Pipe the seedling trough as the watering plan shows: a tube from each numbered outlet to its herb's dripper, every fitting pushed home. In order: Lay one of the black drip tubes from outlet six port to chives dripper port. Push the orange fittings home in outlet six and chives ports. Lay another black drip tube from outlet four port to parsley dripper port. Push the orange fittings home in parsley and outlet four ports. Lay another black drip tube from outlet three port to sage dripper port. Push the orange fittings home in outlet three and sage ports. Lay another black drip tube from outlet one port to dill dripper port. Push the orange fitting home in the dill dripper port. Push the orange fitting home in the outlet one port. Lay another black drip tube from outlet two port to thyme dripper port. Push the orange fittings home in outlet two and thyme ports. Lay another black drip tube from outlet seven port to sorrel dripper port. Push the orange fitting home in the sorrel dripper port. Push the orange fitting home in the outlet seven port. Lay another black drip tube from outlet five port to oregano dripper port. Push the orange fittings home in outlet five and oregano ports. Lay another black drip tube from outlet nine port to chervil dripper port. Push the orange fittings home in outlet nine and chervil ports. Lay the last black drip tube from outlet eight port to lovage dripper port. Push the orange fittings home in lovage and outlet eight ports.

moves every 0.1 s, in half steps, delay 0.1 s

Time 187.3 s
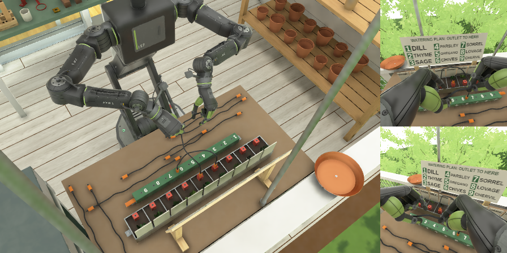C557 R501780430546582534560499420000t508548623i518542622m506546563r490543556l478542551e388741445 L515780439459582460431501572014t515474625i516432626m506456574r490459566l479461560e564757536

L539500536489492484500
L544516539486488478500
L541528537485488476500e517516536
Ri507468476 L534540528485486474500e508522523
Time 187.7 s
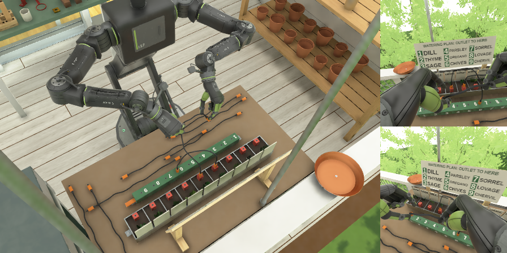C557 R501780430546582534560500420000t508548623i518542622m506546563r490543556l478542551e388741445 L526782447475583449427519566014t515474625i516432626m506456574r490459566l479461560e570759546

L522546518485486474500e500534510
L514552510485488474500e494542503
R498498502 L509554506485488474500e489540494
L509556504483486475500e484544489
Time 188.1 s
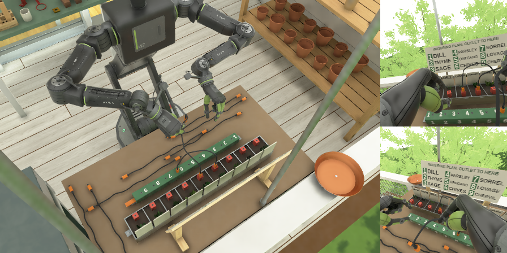C557 R501780430546582534560500420000t508548623i519542622m506546563r490543556l478542551e388741445 L531794448497579438427540555014t515474625i516432626m506456574r490459566l479461560e569767547

L507548505486488478500
L503526504492494487500
hold
hold
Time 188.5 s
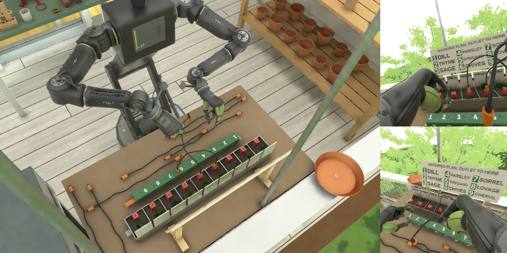C557 R501780430546582534560500420000t508548623i519542622m506546563r490543556l478542551e388741445 L533800448508574433428551548014t515474625i516432626m506456574r490459566l479461560e567773546

L500498502
hold
hold
hold
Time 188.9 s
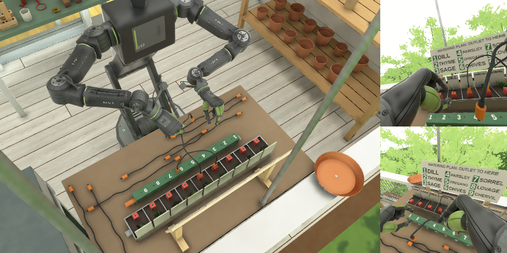C557 R501780430546582534560499420000t508548623i519542622m506546563r490543556l478542551e388741445 L533800448508574433428551548014t515474625i516432626m506456574r490459566l479461560e566773546

hold
hold
hold
hold
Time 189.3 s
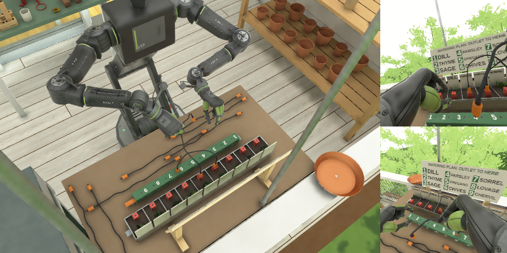C557 R501780430546582534560500420000t508548623i519542622m506546563r490543556l478542551e388741445 L533800448508574433428551548014t515474625i516432626m506456574r490459566l479461560e566773546

hold
hold
hold
hold
